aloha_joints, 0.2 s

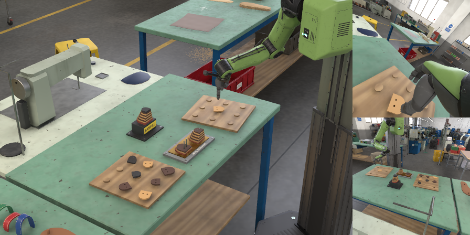R joints -16 35 105 -113 130, 252 -457 115, -1 -11 -99, -59 -80 10, 67, tips 15 6 125, 24 87 125, 6 87 126, -10 40 66. Torso joints 923. Base. Camera 1443 1523 1283, -38 -78 -49, -90 44 -1
[-0.275, 0.618, 1.824, -1.974, 2.269, 0.69, 0.015, 0.006, 0.125, 0.024, 0.087, 0.125, 0.006, 0.087, 0.126, -0.010, 0.040, 0.066, 0.923, 0.000, 0.000, 0.000]

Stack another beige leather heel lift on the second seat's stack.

[-0.223, 0.562, 1.660, -1.867, 2.249, 0.70, 0.015, 0.006, 0.125, 0.024, 0.087, 0.125, 0.006, 0.088, 0.126, -0.010, 0.040, 0.066, 0.923, 0.000, 0.000, 0.000]
